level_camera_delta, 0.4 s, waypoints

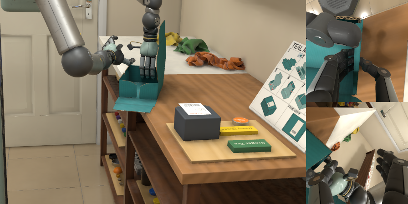R -108 474 2081, 28 5 96, -77 -59 26, 99, tips 0 -59 145, 23 58 147, 0 58 147, -23 58 147. L 7 568 2072, -1 100 -4, 15 4 99, 4, tips 0 11 143, 23 -11 146, 0 -10 146, -23 -10 146. Base. Camera 1489, 2 32 95, 100 -5 0

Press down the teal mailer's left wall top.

R500506498500500500501t500500500i500500500m500500500r500500500 L500499500500500500496t500494497i500505498m500504498r500502499 B501500500
